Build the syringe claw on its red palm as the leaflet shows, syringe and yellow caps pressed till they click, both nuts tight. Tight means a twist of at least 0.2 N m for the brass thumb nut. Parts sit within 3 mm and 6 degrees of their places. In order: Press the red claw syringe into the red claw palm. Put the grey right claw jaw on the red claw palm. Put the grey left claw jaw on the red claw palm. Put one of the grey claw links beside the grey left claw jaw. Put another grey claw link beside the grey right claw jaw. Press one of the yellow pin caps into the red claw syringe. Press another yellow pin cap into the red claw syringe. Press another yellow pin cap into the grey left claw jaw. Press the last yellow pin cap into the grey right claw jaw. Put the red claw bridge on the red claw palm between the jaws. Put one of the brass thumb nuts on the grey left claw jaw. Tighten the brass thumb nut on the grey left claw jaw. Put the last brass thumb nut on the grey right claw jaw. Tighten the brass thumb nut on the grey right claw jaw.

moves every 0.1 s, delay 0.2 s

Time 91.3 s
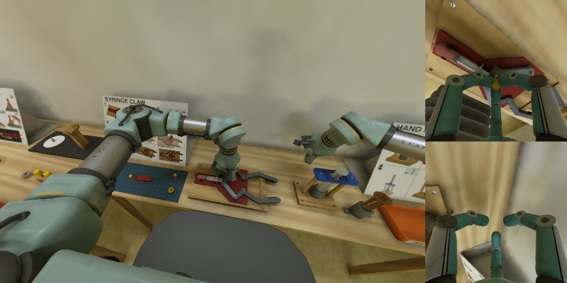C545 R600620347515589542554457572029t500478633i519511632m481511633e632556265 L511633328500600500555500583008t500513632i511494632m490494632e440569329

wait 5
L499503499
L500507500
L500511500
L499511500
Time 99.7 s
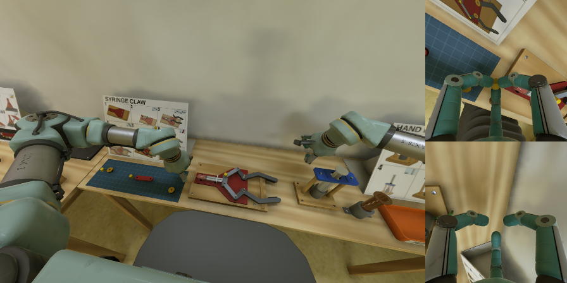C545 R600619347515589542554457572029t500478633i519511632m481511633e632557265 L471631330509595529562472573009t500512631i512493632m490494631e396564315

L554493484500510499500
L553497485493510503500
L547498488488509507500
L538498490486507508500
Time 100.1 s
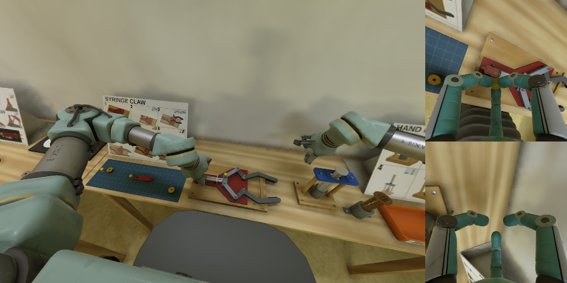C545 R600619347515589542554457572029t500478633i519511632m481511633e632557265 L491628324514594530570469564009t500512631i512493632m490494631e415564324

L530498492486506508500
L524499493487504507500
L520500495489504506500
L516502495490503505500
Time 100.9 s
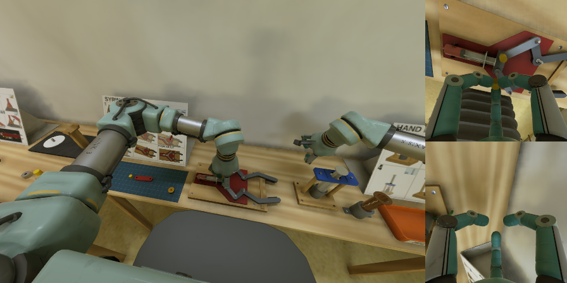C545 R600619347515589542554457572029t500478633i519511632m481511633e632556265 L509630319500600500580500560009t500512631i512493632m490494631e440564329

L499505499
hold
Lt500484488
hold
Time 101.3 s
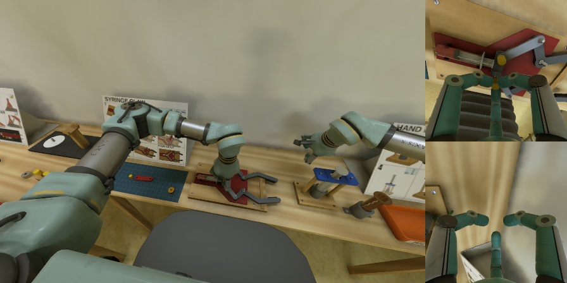C545 R600619347515589542554457572029t500478633i519511632m481511633e632556265 L509633319500600500580500559009t500512631i512493632m490494631e440566329

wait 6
L499503500
L499507500
L499510500
L499510500
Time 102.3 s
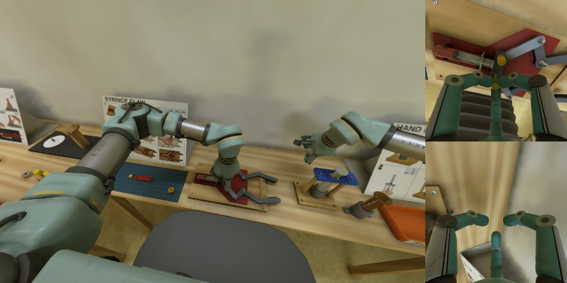C545 R600619347515589542554457572029t500478633i519511632m481511633e632556265 L509635319500600500580500559009t500512631i512493632m490494631e440567329

L499511500
L499510499
L499508499
L499507499
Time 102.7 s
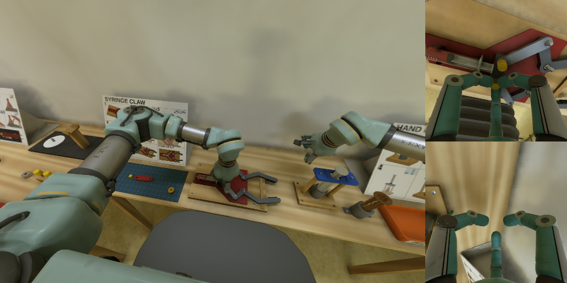C545 R600619347515589542554457572029t500478633i519511632m481511633e632556265 L510639320500600500580500559009t500511631i512493632m490494631e441570329

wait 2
L499504499
L499501499t500487491i482511485m518511485
L499500499t500496497i493504496m507504496
Lt500501500i500500501m500499500
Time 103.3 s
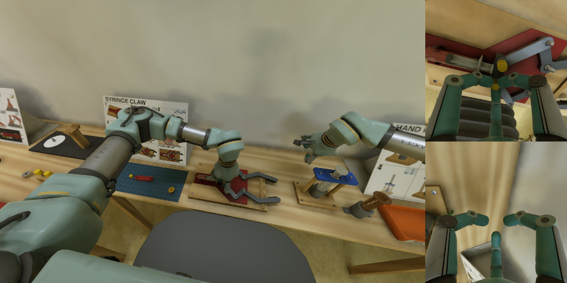C545 R600620347515589542554457572029t500478633i519511632m481511633e632557266 L510639320500600500580500560009t500512631i512493631m490494631e441570329

Lt500502500i502499500m498499500
Lt500503500i503498500m497498500
Lt500503500
Lt500503500i502499500m498499500
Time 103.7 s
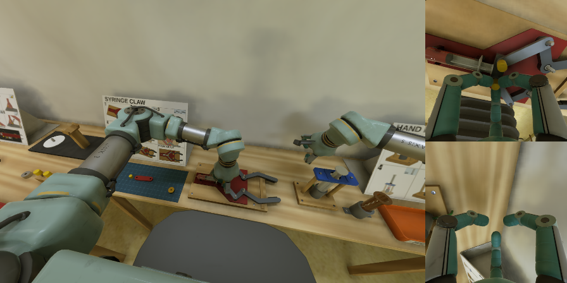C545 R600619347515589542554457572029t500478633i519511632m481511633e632556265 L510639320500600500580500559012t500513631i513492632m488493631e441570329

Lm498499500
L498496499t500504501i503498501m496498501
L496483499t500504501m496498501
L491470500502500499500
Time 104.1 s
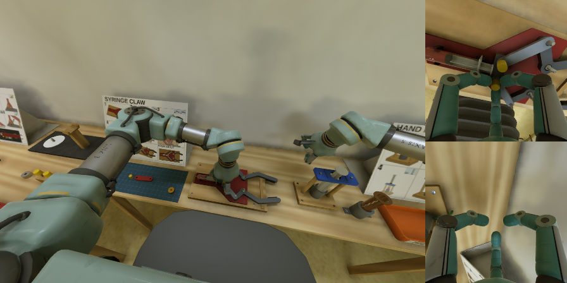C545 R600619347515589542554457572029t500478633i519511632m481511633e632556265 L509639319500600500580500559019t500517632i516491632m485491632e440570328

L475466502506500498500
L457471504510500496500t500501500
L445477505513500495500m499500500
L442481505514500495500
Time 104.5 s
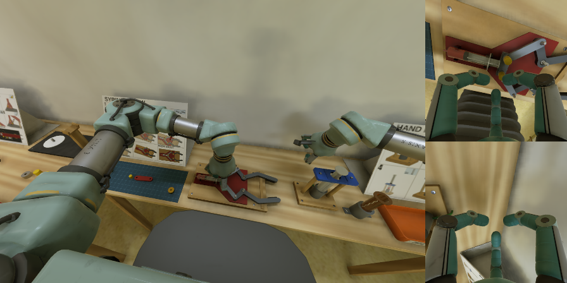C545 R600620347515589542554457572029t500478633i519511632m481511633e631556265 L501628321502600507580494559025t500520632i518490633m483490632e430562328

L443483508513500496500
L444484512512500497500
L446488519509500499500
L448491526507499501500
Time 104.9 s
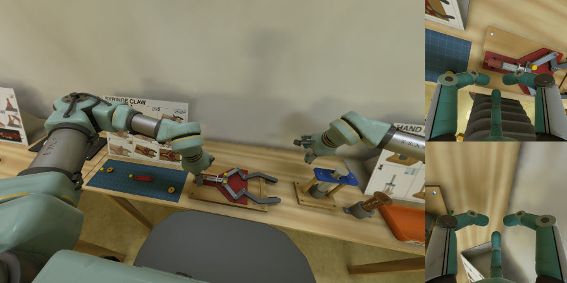C545 R600619347515589542554457572029t500478633i519511632m481511633e632556265 L480621324509597524580479557025t500521632i518490633m482490633e407556321

L449496528504499504500
L448498525502499505500
L447499509500499506500
L445499493500499505500
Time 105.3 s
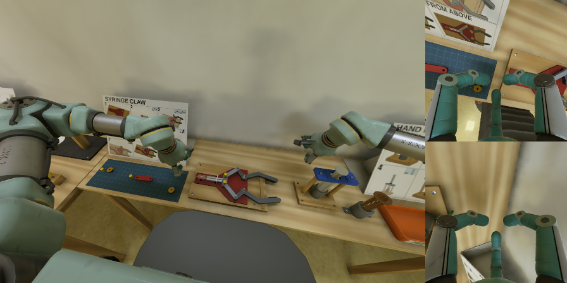C545 R600619347515589542554457572029t500478633i519511632m481511633e632557265 L460619334505595531580478556025t500521632i518490633m482490633e388554309

L444502483498499504500
L443506484495500503500e463502456
L443511490492500502500e468502457
L444514498489500501500
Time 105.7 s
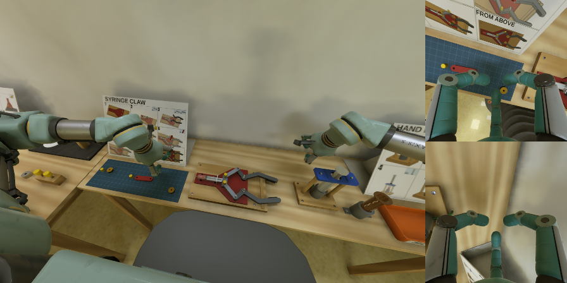C545 R600619347515589542554457572029t500478633i519511632m481511633e632557265 L439621331500596528580484557025t500521632i518490633m482490633e373554293

L447516503488500501500
L451517505488500500500
L456515505489500500500
L461514504490500500500
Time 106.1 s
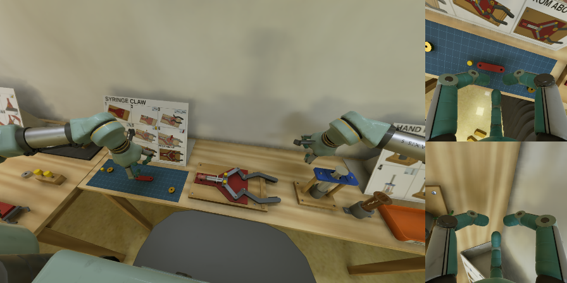C545 R601619347515589542554457572029t500478633i519511632m481511633e632557265 L419627331499599513581493559025t500521632i518490633m482490633e364556280

L469514504492500500500
L476516503494500500500
L486516501496500500500
L493516500
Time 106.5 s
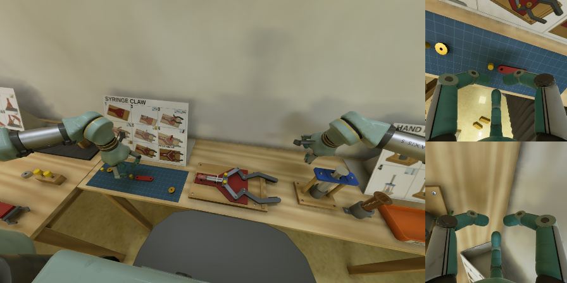C545 R601619347515589542554457572029t500478633i519511632m481511633e632557265 L406633332500600502581499559025t500521632i518490633m482490633e363557277

L498511499
L499507499
L500502499
hold
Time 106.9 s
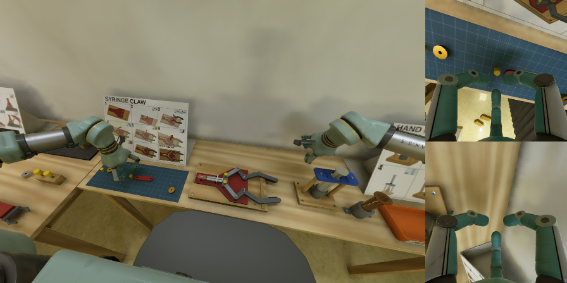C545 R601619347515589542554457572029t500478633i519511632m481511633e632557265 L404638332500600500581500559025t500521632i518490633m482490633e363558278

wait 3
L501499499
hold
hold
L501498499
hold
hold
L501509499
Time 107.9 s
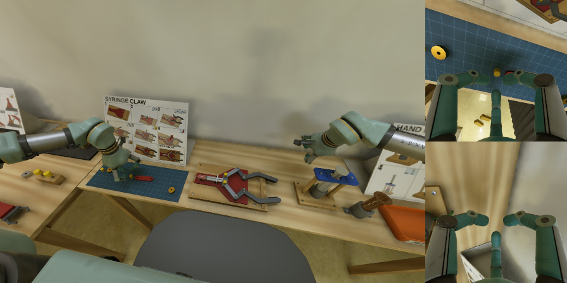C545 R601619347515589542554457572029t500478633i519511632m481511633e632557265 L404639332500600500581500559025t500521632i518490633m482490633e363559278

L502518499500499500500
L502522499
L501518500
L500513499
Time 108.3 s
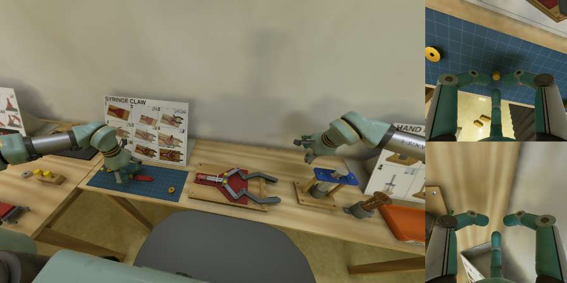C545 R601619347515589542554457572029t500478633i519511632m481511633e632557265 L405644332500600499580500560025t500521632i518490633m482490633e364560280

L500508499
hold
hold
hold
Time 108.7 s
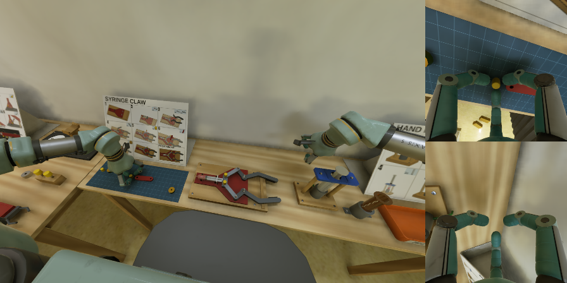C545 R600619347515589542554457572029t500478633i519511632m481511633e632557265 L405649332500600500580500560025t500521632i518490633m482490633e365562281

Lt500495500i496503500m504502500
hold
Li496503500m504502500
Lt500496500i495503500m504502500
Li495502500m504502500
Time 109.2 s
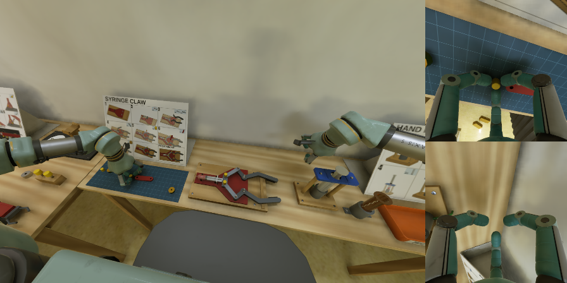C545 R601619347515589542554457572029t500478633i519511632m481511633e632557265 L405649332500600500580500560017t500516632i514492633m485491633e365562281

Lt500496500i495502500m504503500
Lt500501500i499500499m501500499
Lt500494495i490506491m510506492
Lt500487490i482511482m518510483
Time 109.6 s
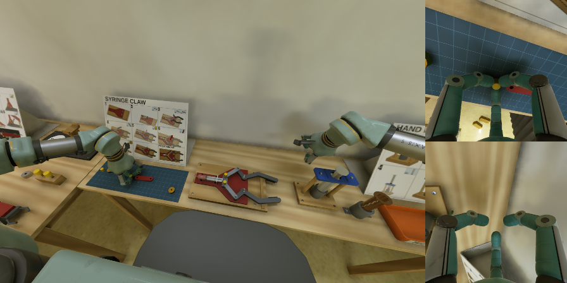C545 R601619347515589542554457572029t500478633i519511632m481511633e632557265 L405648332500600500580500560011t500514633i511493634m487493633e365562281

Lt500482486i477513476m523513477
L501492499t500483488i478512479m522512479
L502479499501500500500t500484488i478513479
L514470499504500500500
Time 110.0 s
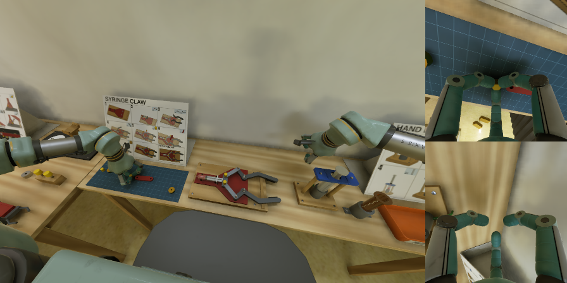C545 R601619347515589542554457572029t500478633i519511632m481511633e632557265 L405648332500600500580500560009t500512631i510494631m488493631e365561281

L533470499509500500500
L550474499514500500500e507494514
L558477500516500500500e513494523
L561479500516500500500
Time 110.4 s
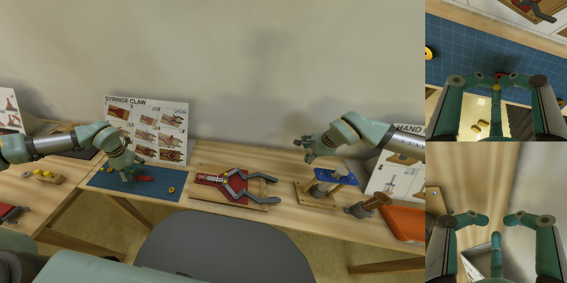C545 R601619347515589542554457572029t500478633i519511632m481511633e632557265 L415638333500599510580494560009t500512631i510494632m488493631e365559281

L561481499516500499500
L561483500514500498500
L561486500511501497500
L562490501508501496500
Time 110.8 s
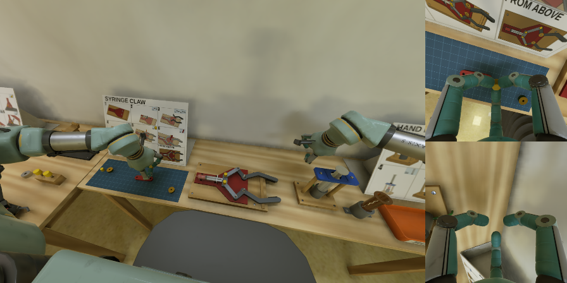C545 R600619347515589542554457572029t500478633i519511632m481511633e632556265 L438630334500595530580481557009t500512631i510494632m488493631e373558294

L562493501505501495500e545503543
L562496501502501494500e549503540
L562497501500501494500
L562499501498501494500
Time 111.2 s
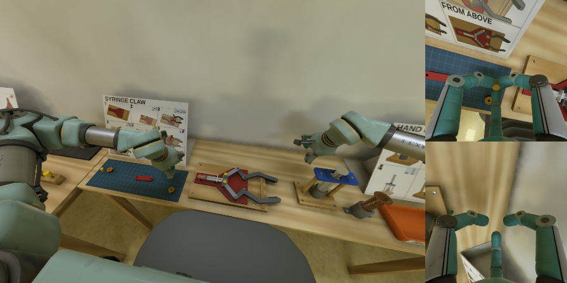C545 R600619347515589542554457572029t500478633i519511632m481511633e632557265 L462628335506592538579473554009t500512631i510494632m488493631e389559310

L562499502496501496500
L562498502493501498500
L562498502491501500500
L561498502488500502500
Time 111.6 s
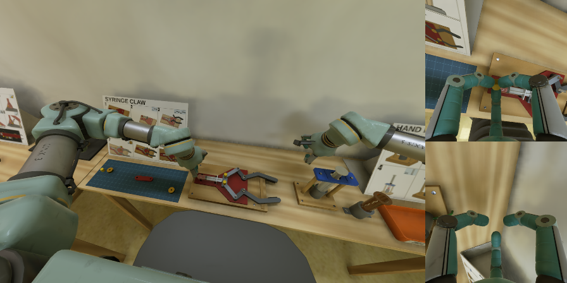C545 R600620347515589542554457572029t500478633i519511632m481511633e632557265 L486628336511594533579471555009t500512631i510494632m488493631e410561322

L559498503486500504500
L555498503486500505500
L550498502487501505500
L543499501489501505500
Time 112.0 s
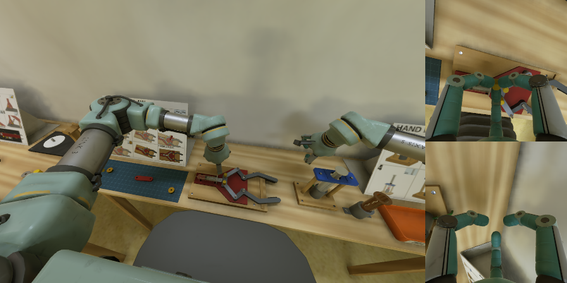C545 R600620347515589542554457572029t500478633i519511632m481511633e632557265 L508628337507599516580485559009t500512631i510494632m488493631e435561329

L536501501490500504500
L526505501493500503500
L516510501495500501500
L508512500
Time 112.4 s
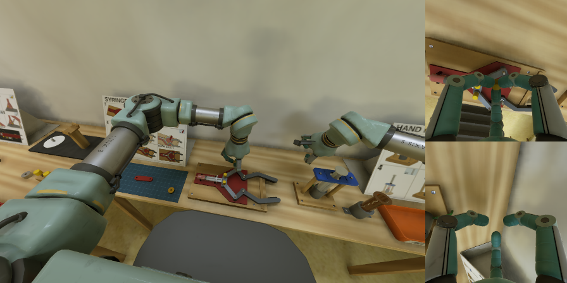C545 R600620347515589542554457572029t500478633i519511632m481511633e631557265 L523629338501600502580498560009t500512631i510494632m488493631e453561329

L502510500
L500506499
hold
hold
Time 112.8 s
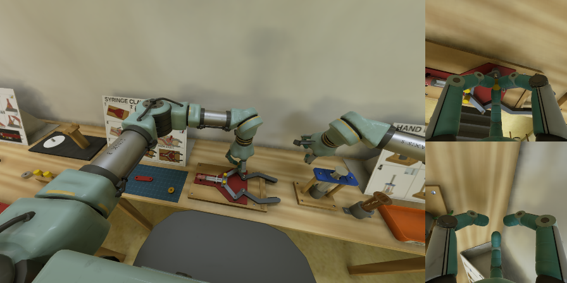C545 R600620347515589542554457572029t500478633i519511632m481511633e632556265 L525633338500600500580500559009t500512631i510494632m488493631e456564328

hold
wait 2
L497499499
hold
hold
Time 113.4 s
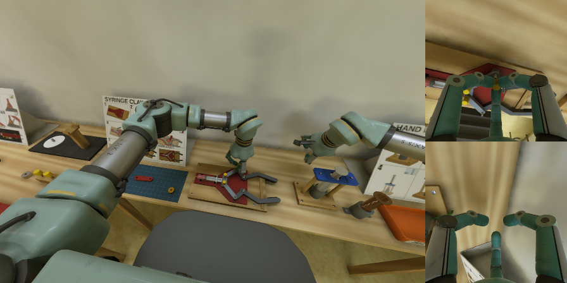C545 R600620347515589542554457572029t500478633i519511632m481511633e632557265 L525633338501600500580500559009t500512631i510494632m488493631e456564328

hold
hold
L498498499500500501500
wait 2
L499499499
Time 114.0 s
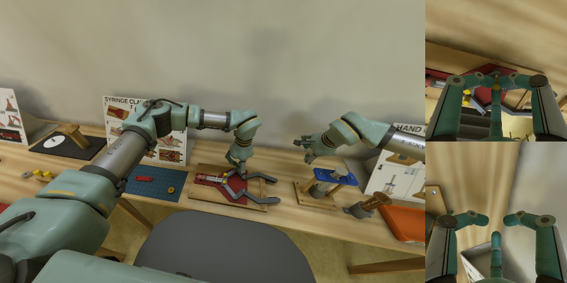C545 R600620347515589542554457572029t500478633i519511632m481511633e632557265 L525633338500600500580500559009t500512631i510494632m488493631e456564328

hold
L499503499
L499507499500500499500
L499510499
L499510499
L499511499
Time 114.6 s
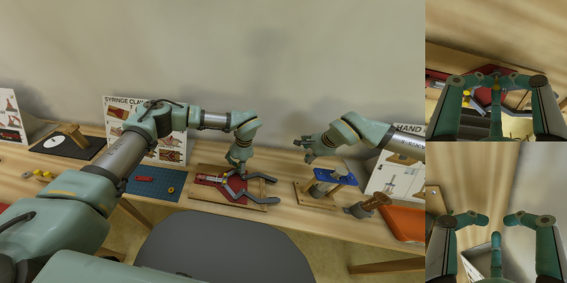C545 R600620347515589542554457572029t500478633i519511632m481511633e632557265 L525635338500600500580500559009t500512631i510494632m488493631e455566328

L499511499
L499508499
L498507498
hold
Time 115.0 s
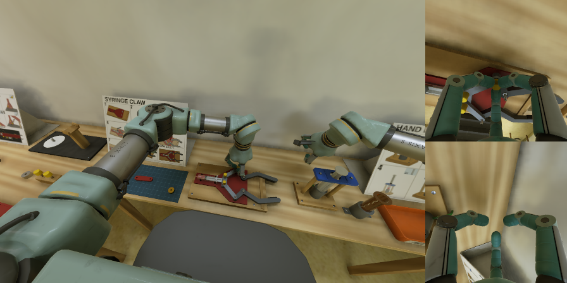C545 R600620347515589542554457572029t500478633i519511632m481511633e632557265 L525639338501600500580500559009t500512631i510494632m488493631e456568328

hold
L498503498
L498500498t500488491i482511484m518511485
Lt500496498i493504496m507504496
Lt500501500i500499500m500499500
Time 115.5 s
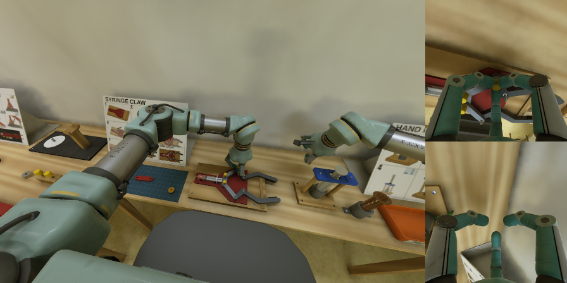C545 R600620347515589542554457572029t500478633i519511632m481511633e632557265 L525639338501600500580499559009t500512631i510494632m488493631e456568328

Lt500502500i502499500m498499500
L499500499t500503500i503498500m497498500
Lt500503500
L499499499
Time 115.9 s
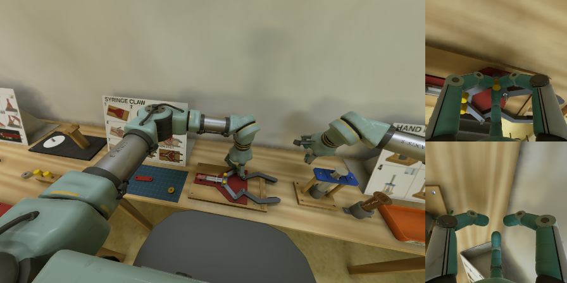C545 R600620347515589542554457572029t500478633i519511632m481511633e632557265 L525639338500600500580500559012t500514631i512493632m487493631e456568328

Li503498500
L498495499t500504501i505497500m497498501
L495483499
L489470498502499499500m497498501
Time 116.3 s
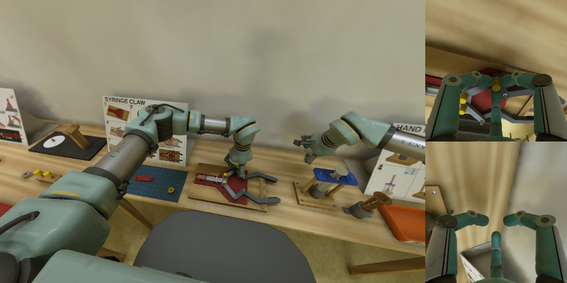C545 R600620347515589542554457572029t500478633i519511632m481511633e632556265 L525639338500600500580500559017t500517631i514492632m485491631e456568328

L473468495506499498500t500502501i501499501
L455476492509498497500
L442483490511498497500
L439486490511498497500
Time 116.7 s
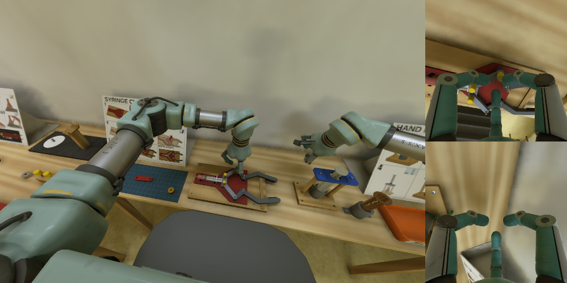C545 R600620347515589542554457572029t500478633i519511632m481511633e631556265 L518630337502600505580496560025t500521632i518489632m482490632e444561329

L439487490511498497500
L440488490511498497500
L440488491511498497500
L440488493511499497500
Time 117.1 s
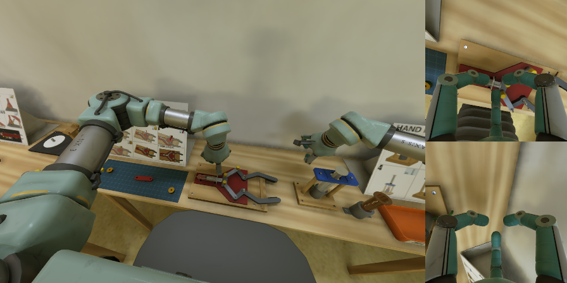C545 R600620347515589542554457572029t500478633i519511632m481511633e632557265 L496625334506598520578483561026t500521633i518489633m482489632e420557326

L439489499510498498500
L439492505508498500500
L441495514505497502500
L444497519503497504500
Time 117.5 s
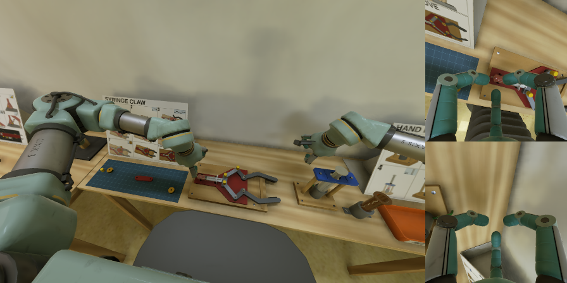C545 R600620347515589542554457572029t500478633i519511632m481511633e632557265 L474621333509594534575471559026t500521633i518489633m482489632e396554315

L444498518501497505500
L442499511500497506500
L441499500500497507500
L441499490500497507500
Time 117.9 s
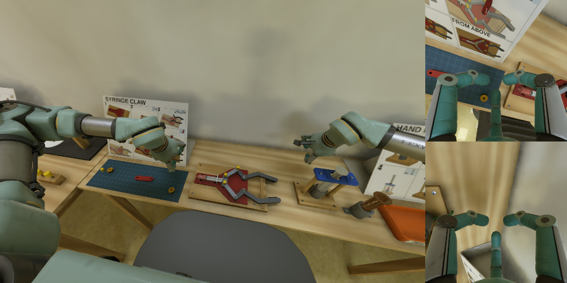C545 R600620347515589542554457572029t500478633i519511632m481511633e632557265 L452620339503593537575473561026t500521633i518489633m482489632e380554302

L442500484500497506500
L442501484499497505500
L441503487496497503500
L440505493494498502500
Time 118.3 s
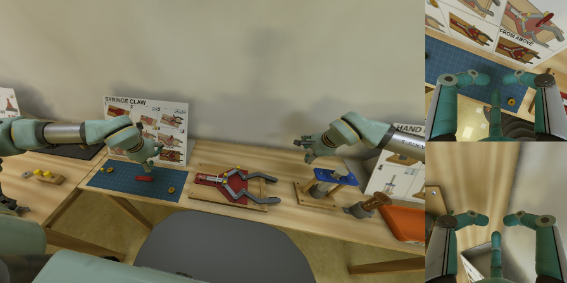C545 R600620347515589542554457572029t500478633i519511632m481511633e632557265 L429620336495593537574479564026t500521633i518489633m482489632e367555284

L441508499492498500500
L441511504490498498500
L441513508489498497500
L442513511488498497500
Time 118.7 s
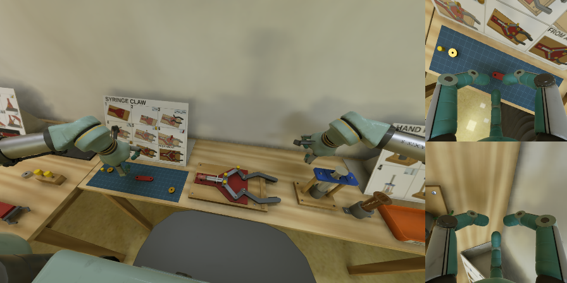C545 R601619347515589542554457572029t500478633i519511632m481511633e632557266 L406623334492595529573486567026t500521633i518489633m482489632e359557268

L445513511489498497500
L449512511490498497500
L453511509491499497500
L459509508491499498500
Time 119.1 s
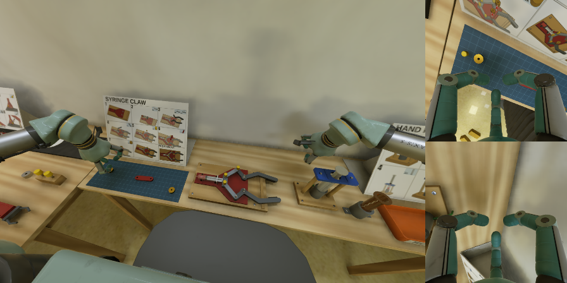C545 R601620347515589542554457572029t500478633i519511632m481511633e632557266 L385629337497599513570493571026t500521633i518489633m482489632e359558266

L466510506493499499500
L474513504494499499500
L484515502
L492515501
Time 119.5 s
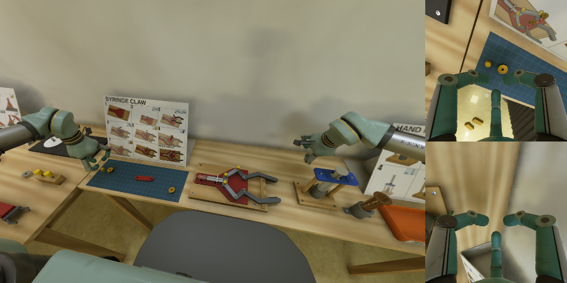C545 R601620347515589542554457572029t500478633i519511632m481511633e632557265 L370634340500600502569498572026t500521633i518489633m482489632e360558271

L497511499
L499507499500500500500e502499507
L501502499
hold
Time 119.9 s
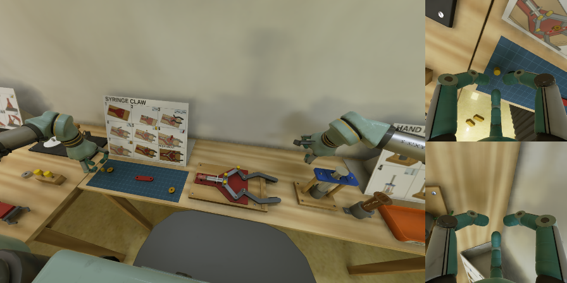C545 R601619347515589542554457572029t500478633i519511632m481511633e632557265 L366639340500600500569500573026t500521633i518489633m482489632e361559273

hold
hold
hold
hold
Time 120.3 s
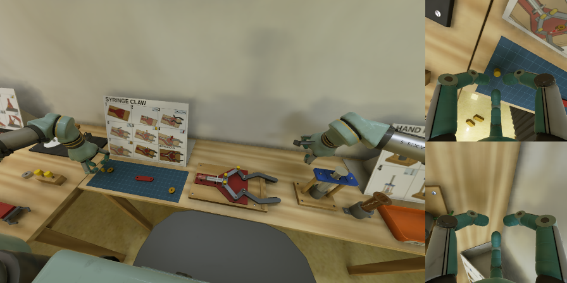C545 R601620347515589542554457572029t500478633i519511632m481511633e632557265 L366640341501600500569499573026t500521633i518489633m482489632e361559273

hold
L502498499
hold
L502498499
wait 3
L501508500500500501500
L502517501
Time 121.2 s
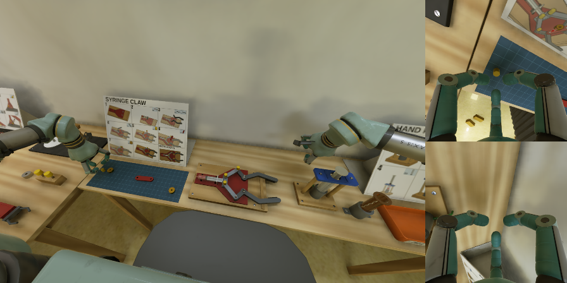C545 R601620347515589542554457572029t500478633i519511632m481511633e632557265 L367640341501600500569499573026t500521633i518489633m482489632e361559273

L502521500
L501517499
L500511498
L501506499
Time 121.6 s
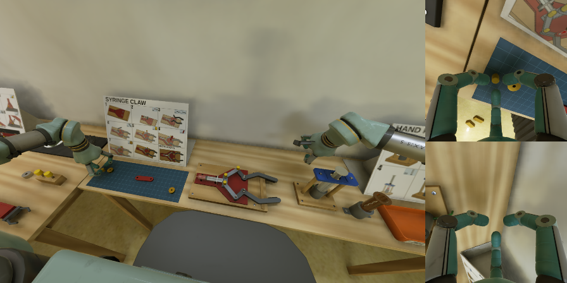C545 R601620347515589542554457572029t500478633i519511632m481511633e632557265 L367647341500600500569500573026t500521633i518489633m482489632e362561276

L501502499
hold
hold
L500498499t500495500i496503500m503502500
